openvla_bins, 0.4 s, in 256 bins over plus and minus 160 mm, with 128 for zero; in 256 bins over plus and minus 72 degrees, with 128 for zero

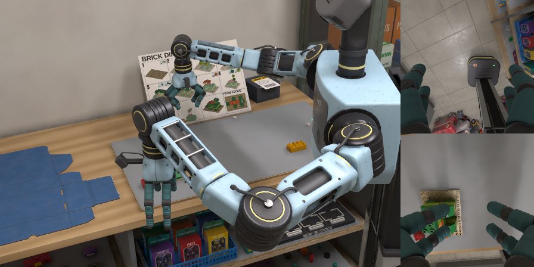R -50 -98 1874, 5 87 50, 96 -18 22, 45, tips 19 -28 113, 19 33 118, -19 35 121, -19 -32 117. L -85 156 1185, 4 87 49, 6 -49 87, 112, tips 19 66 131, 19 -66 131, -19 -66 131, -19 66 131. Base. Camera 1012, -4 -87 -49

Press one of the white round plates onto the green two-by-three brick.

172 106 168 128 130 130 70 128 131 127 128 125 126 128 123 125 128 131 126 128 128 128 128 128 128 255 128 128 128 128 128 128 128 128 128 128 128 128 128 128 128
